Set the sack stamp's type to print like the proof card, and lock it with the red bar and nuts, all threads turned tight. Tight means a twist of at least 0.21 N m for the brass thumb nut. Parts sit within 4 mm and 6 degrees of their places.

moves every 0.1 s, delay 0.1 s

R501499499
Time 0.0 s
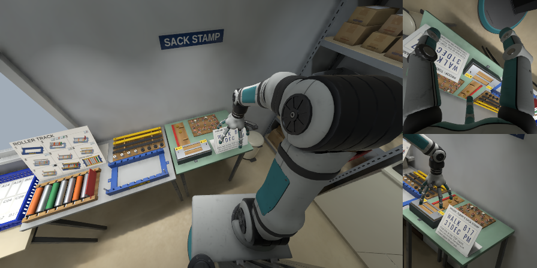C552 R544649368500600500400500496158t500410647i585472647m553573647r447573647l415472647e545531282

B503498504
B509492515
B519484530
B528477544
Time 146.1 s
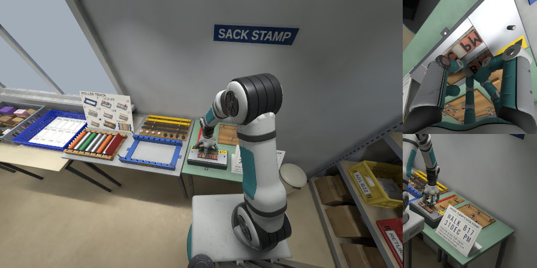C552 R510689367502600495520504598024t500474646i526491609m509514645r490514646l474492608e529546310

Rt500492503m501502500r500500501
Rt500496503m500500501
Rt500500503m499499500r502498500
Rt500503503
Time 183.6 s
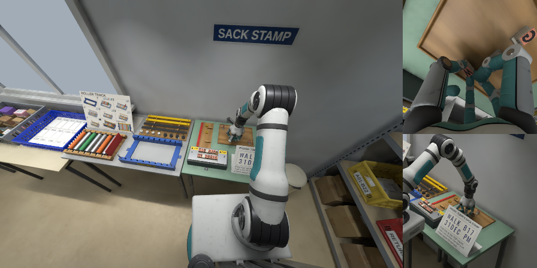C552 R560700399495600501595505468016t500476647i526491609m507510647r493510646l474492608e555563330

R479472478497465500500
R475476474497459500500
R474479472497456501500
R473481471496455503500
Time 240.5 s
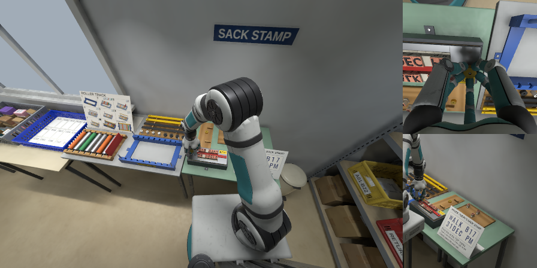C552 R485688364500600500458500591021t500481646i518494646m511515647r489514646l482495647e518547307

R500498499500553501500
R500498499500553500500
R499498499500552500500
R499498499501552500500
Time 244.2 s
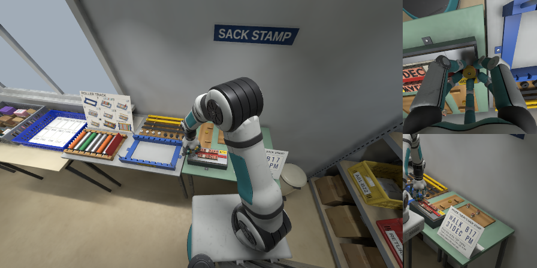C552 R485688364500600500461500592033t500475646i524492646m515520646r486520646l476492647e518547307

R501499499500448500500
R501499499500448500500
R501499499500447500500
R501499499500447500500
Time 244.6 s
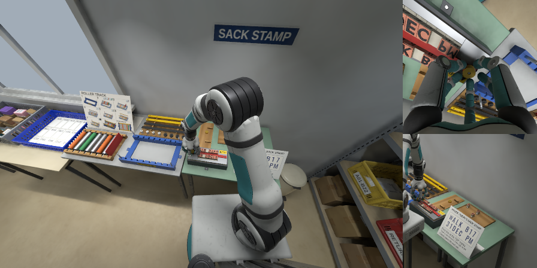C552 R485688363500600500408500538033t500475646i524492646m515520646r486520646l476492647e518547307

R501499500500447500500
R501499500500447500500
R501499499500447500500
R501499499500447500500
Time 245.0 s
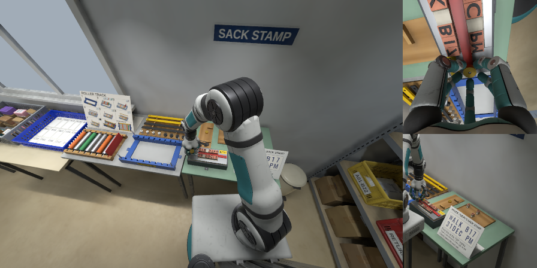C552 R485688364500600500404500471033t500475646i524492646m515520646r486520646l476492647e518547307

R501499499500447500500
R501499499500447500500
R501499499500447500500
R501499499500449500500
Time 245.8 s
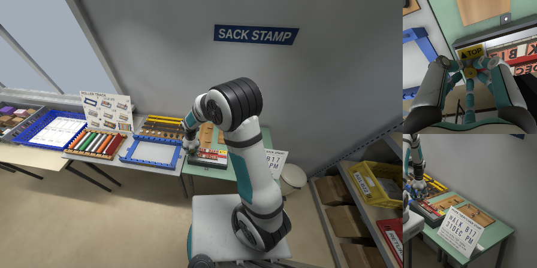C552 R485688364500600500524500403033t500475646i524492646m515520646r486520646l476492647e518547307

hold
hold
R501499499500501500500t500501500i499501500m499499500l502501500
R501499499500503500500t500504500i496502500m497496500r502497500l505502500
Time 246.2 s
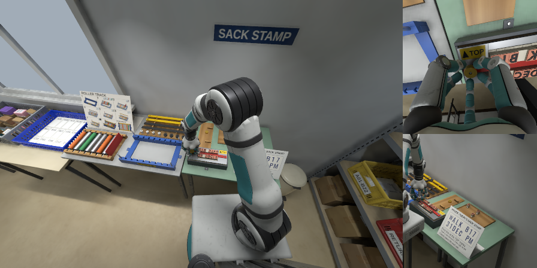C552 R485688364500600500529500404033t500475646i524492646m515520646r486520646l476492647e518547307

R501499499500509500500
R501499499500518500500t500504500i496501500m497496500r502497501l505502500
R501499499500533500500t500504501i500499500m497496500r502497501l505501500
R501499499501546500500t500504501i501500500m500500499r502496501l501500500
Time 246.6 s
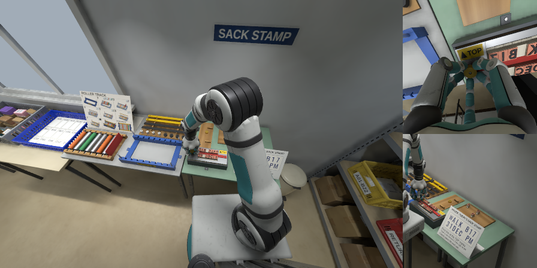C552 R485688364500600500520499402027t500479646i521493647m513517647r487518646l480494647e518547307

R501499499501552500500t500499500m500500499r503495500
R502500499500553500500t500501499i499501500m498498499r501498499l503500499
R502500499500553501500t500508497i493502497m494492497r504494496l509503496
R502499499500553500500t500514494i486504493m490487493r508489492l515505492
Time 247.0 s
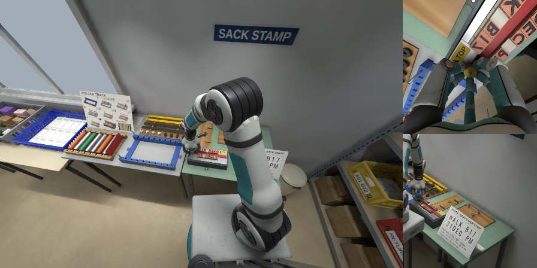C552 R485688364500600500454500411025t500479648i521493647m513517647r489515648l481494647e518547307

R501499498500549500500t500516492i482506490m488484489r511484489l519506489
R501499498500541500500m489483489
R501499498500536500500i484505491
R501499498500535500500
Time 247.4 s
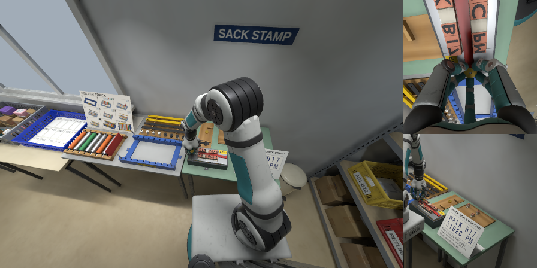C552 R485688364500600500404500471021t500481647i519494646m511516647r490514647l484495647e518547307

R501499498500535500500
R501499498500535500500
R500499498500535501500
R500499498500535501500
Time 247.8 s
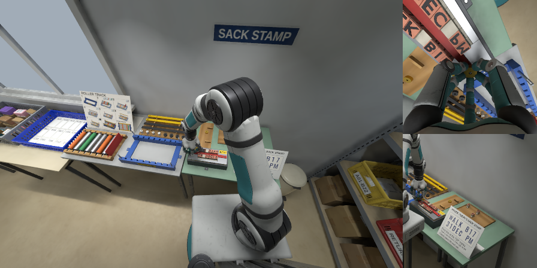C552 R485688364500600500403500523021t500481647i519494646m511516647r490514647l484495647e518547307

R500499498500535500500
R500499498500535500500
R500499498500535500500i484504491m491483489r509485490
R500498498500535501500
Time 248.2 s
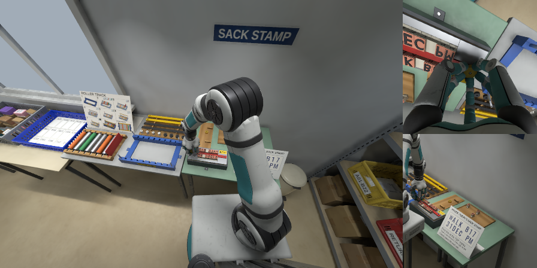C552 R485688364500600500427500569021t500481647i519494646m511516647r490514647l484495647e518547307

R499498498500535501500
R499499498500535500500
R499499498500535500500
R499498498500535501500
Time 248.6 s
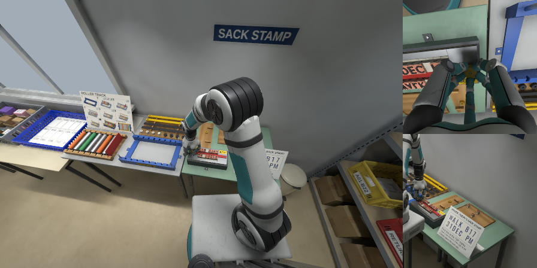C552 R485688364500600500471500596021t500481647i519494646m511516647r490514647l484495647e518547307

R499498498500535501500i485504492m492482489
R499498499500535500500
R499498499500536500500
R499498499501536501500
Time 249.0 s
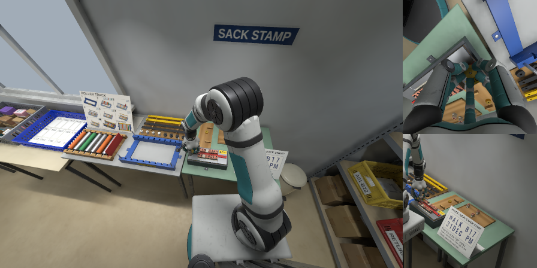C552 R485688363500600500516500599021t500481647i519494646m511516647r490515647l484495647e518547307

R499498499501535501500
R499498499500535500500
R499498500500535500500t500515492m489482488r507483489l517504490
R499498500501535500500
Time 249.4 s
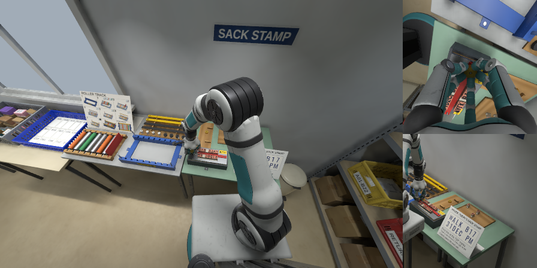C552 R485688363501600500569500573021t500481647i519493646m513515647r492516647l484497646e518547307

R499498500501535501500i486508491m487484488r504481489l518500490
R499498500500535501500
R499498500500536500500i488512492m485486489r503479490l519497490
R499498500501536500500i488513492m484487489l519496490
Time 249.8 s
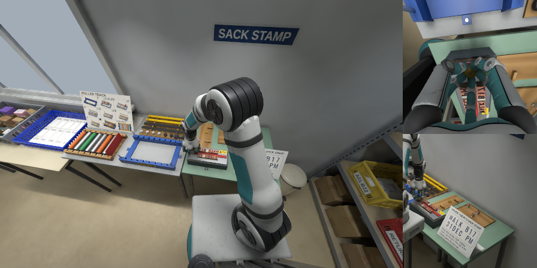C552 R485688363500600500594500535021t500481647i517490646m515513646r493517646l483499646e518547307

R500498500501536500500i489514492r502479490l519495490
R500498500500536500500i489515492m482488489r505482490l519493491
R500498500500536500500i489516492l520491491
R501499499500491500500m480489488r507484490
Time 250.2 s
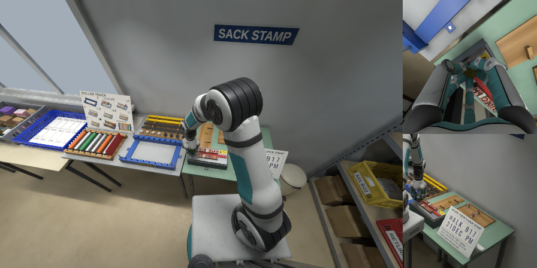C552 R485688363501600499597499477020t500482647i517490646m516512646r489513646l484499646e518547307

Ri489517491m479490488l519489490
hold
Rr511487490l520493489
hold
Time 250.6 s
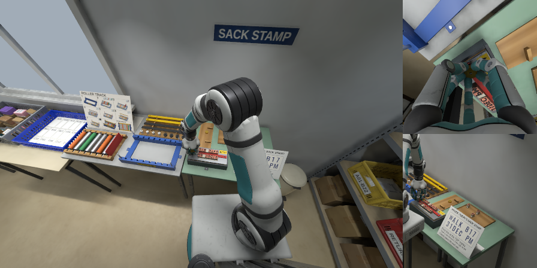C552 R485688363501600500599499486020t500482647i518493646m513514647r487512646l484494646e518547307

Rt500509495i491506495m489490493r508492494l513500494
R501498499501501501500t500502499i498502499m497498499r502498499l503500499
R501498499501498501500t500499500i501500500m500501500r499500500l499500500
R501498499500493501500
R501498499500484501500t500500499i501501499m500501499r500500499l500499499
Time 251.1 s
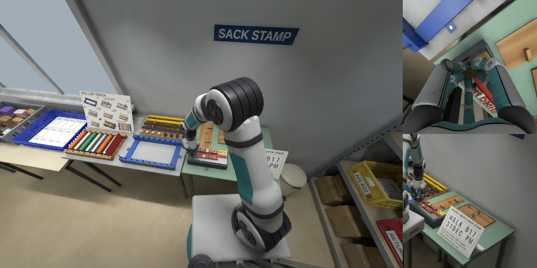C552 R485688363500600500599500489024t500481647i519491646m514516647r486513647l482495647e518547307

R501498499500467500500t500499499r500500499l500499499
R501498499500453500500t500497500i503499500m502502500r499503500l497498500
R501499499500448500500t500494500i506498501m503504500r498507500l494498500
R501499499500447500500t500496500i506499501m502504499r499508500
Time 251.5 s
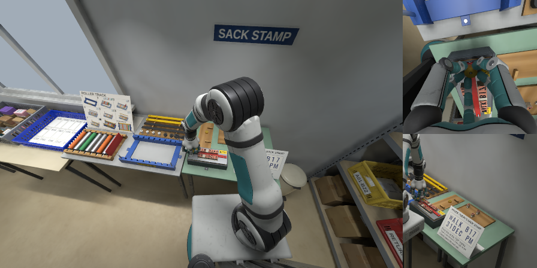C552 R485688363500600500591500540029t500478647i521492646m515518647r484515646l481493646e519547307

R501499499500447500500i504500501m500502500r500505500
R501499499500447501500i501501500m499500500r501502500
R501499499500447501500i499501500r501500500
R501499499500446500500i498501500
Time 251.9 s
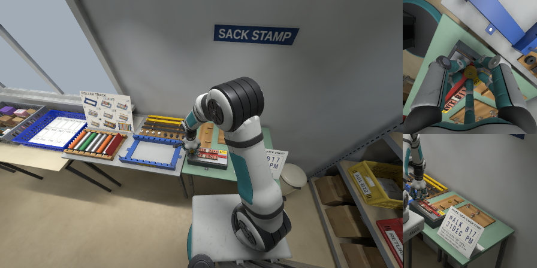C552 R485688363499600499536501593035t500475647i526492646m516521647r484521646l476492646e519547307

R501499500500446500500m499500500
R501499500500447500500
R501499499500447500500
R501499499500447500500
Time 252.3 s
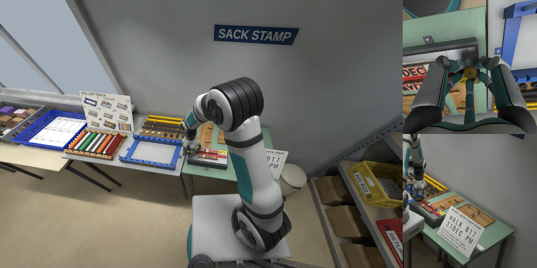C552 R485688363500600499459501591034t500475647i524492646m515520647r485520646l476492646e519547307

R501499499500447500500
R501499499500447500500
R501499499500447500500
R501499499500450500500
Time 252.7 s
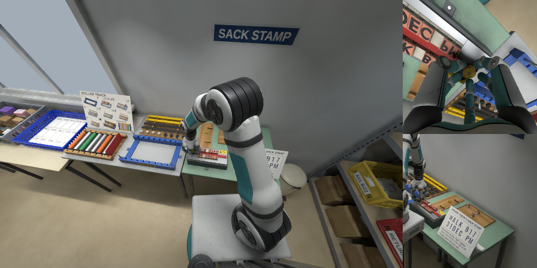C552 R485688363501600499406501535034t500475647i524492646m515520647r485520646l476492646e518547307

R501499499500459500500
R501499499500471500500
R501499499500485500500
hold
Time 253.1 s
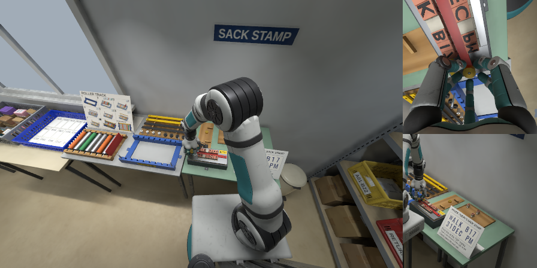C552 R485688363501600499401501484034t500475647i524492646m515520647r485520646l476492646e518547307

hold
R500499499501501501500t500501500
R500499499501503501500t500504500i496501500m498497500r502497500l503502500
R501499499500510500500t500505500m497496500r503497500l504502500
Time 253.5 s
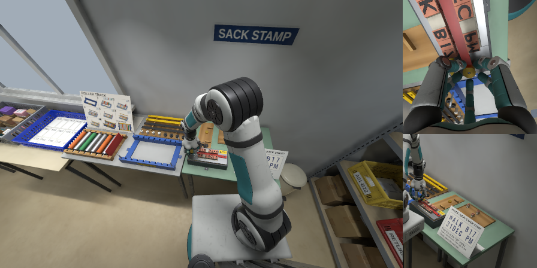C552 R485688363501600500402501480034t500475647i524492646m515520647r485520646l476492646e518547307

R501499500500517500500t500505500i495501500m497496500r503497500l504502500
R501499500500525500500t500500499i495502500m497496500r503496500l505501500
R500499499500531500500t500499499i495502500m497496500r503496500l505501500
R500500499500534500500i500501500m497496500r501498500l501500500
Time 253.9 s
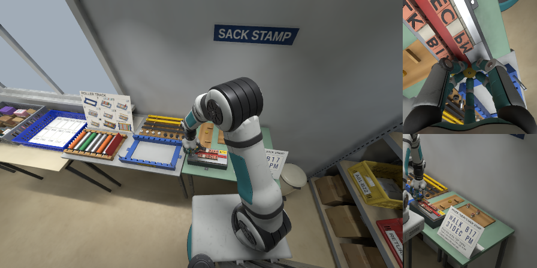C552 R485688363501600500401501510025t500479647i519493647m512516647r488517647l480494647e518547307

R501500499500535500500i500501499m496495499r499500499
R502500499500535500500t500503499i494503497m497496497r503496498l507501497
R502499498500535500500t500508496i487504493m492491493r507490494l515502493
R502499498500536500500t500512494i482506490m487487489r511485491l522504489
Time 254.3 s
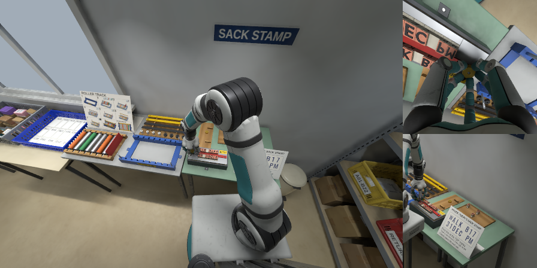C552 R485688364501600500415501553024t500478646i518494647m512513647r489516646l479496648e518547307

R501499499500534500500t500510495i484506491m486488490r508485491l521503489
R501499499500526501500t500510496i484509491m483489489r507482490l523501488
R501498499500517501500i485512490m482491489l523498488
R501498499500513500500i486515490m482492490r503480490l523495489
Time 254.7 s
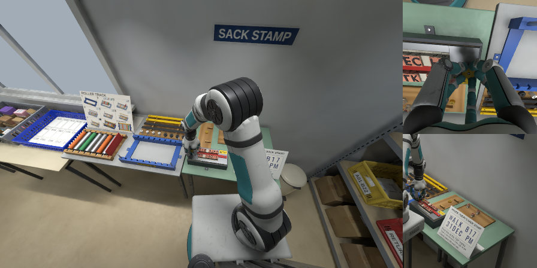C552 R485688363500600499450501587019t500481645i514490646m513509646r494517646l480500647e518547307

R501499499500498500500t500509495i487516490r501479490l523494489
Ri487518489m482493490r500479490l523492488
hold
Ri488519490m482493491r500479490l524492488
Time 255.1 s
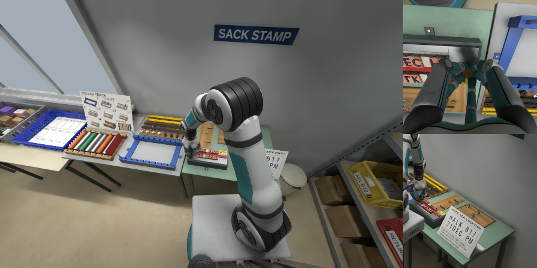C552 R485688363500600499450501587019t500481645i514490646m512510646r494517646l479499647e518547307

hold
Rt500507497i491513493m489494494r501484493l518495492
R501499499501500500500t500502499i497504498m497498498r500495498l506499498
R501499499501499500500t500499500i500499500m501500500r500501500l499500500
R501499499501494500500m500501500
R500499499501489500500t500499500i501500500m500501500r499500500
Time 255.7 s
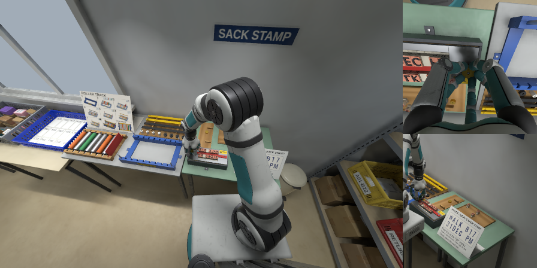C552 R485688364500600500449500586021t500480646i515489646m512511646r493518646l478500647e518547307

R500499499500485500500l500499499
R501499499500482500500t500497499i504500499m502503499r498502499l498498499
R501499500500478500500t500496499l498499499
R501499499500477500500t500497500
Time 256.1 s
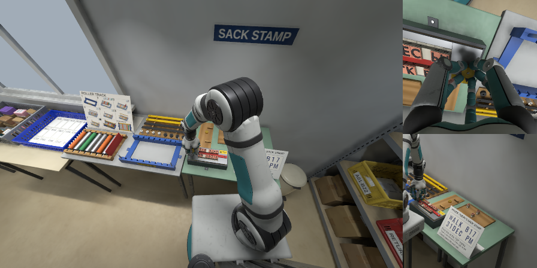C552 R484688363500600500432500573024t500478646i516489646m513512646r492518646l476498647e518547307

R501499499500485500500t500499501i504500501m502504501r497502501l499498500
Ri504501501m501505501r496501501l500497500
Ri504502501r496500501l501496500
Rm500503501r497500501
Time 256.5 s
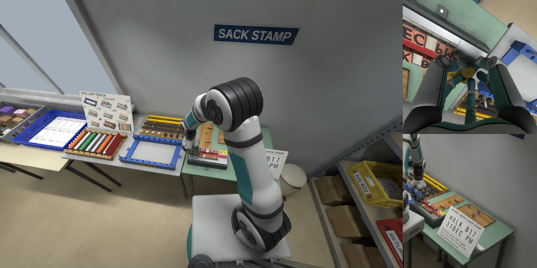C552 R485688364500600500417500556031t500475646i521490646m515517646r489520646l475496647e518547307

Rt500501501i499503501m498500501r499498501l503498500
Rt500504500i496503500m497497500r502496500l505500499
R501500499t500504500m496496500r503495500l505501500
Rt500501500i495502500m497496500r503495500l502501500
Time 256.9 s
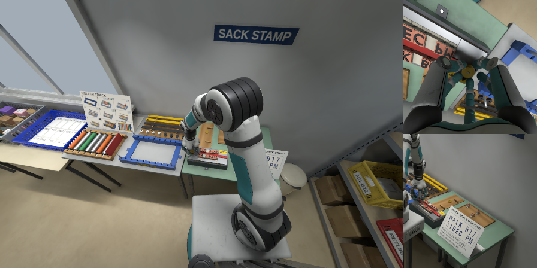C552 R485688364500600500417500556030t500476647i522493647m514518647r487519647l477493647e518547307

Rt500499500i495502500m497496500r503495500l499500500
Ri495502500m497496500r502497500
Ri499500499m497495499r500499499
Rt500505498i494502496m497496497r505494496l507502497
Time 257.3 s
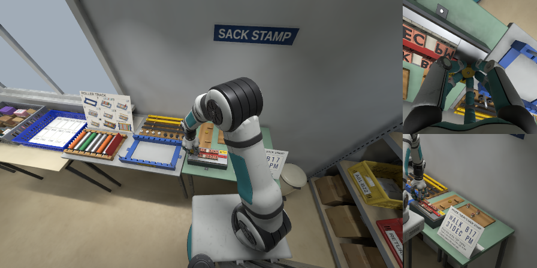C552 R484688364500600500417500556024t500476647i517494648m510514647r489515648l477493647e518547307

Rt500511495i485505491m492489491r510487491l515505492
R502499499t500516492i478508487m487483486r514481486l522507488
Rt500516492i478508486m487482486r514480485l522507487
hold
Rl521507488
Rm489481486
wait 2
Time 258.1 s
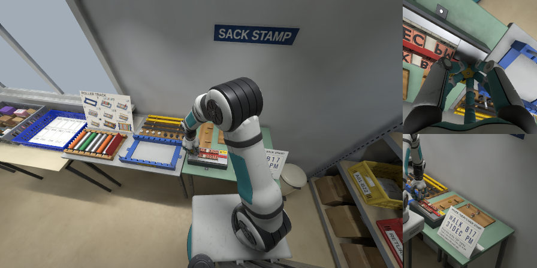C552 R485688363500600500418500557020t500479646i516495646m508513646r490514647l480493646e518547307

hold
R501499499500504501500
R501499499500509501500
R502499499500513500500
R501499499500517500500
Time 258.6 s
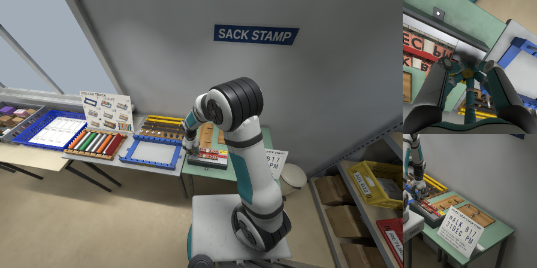C552 R485688363499600500423500564019t500479646i515494646m509512646r491514647l479495646e518547307

R501499499500518500500i479510486r511478485
R502498499500519500500i480512486m486484487l522504488
R501498499500519500500i480514486r509477485l522501488
R501498499500517500500
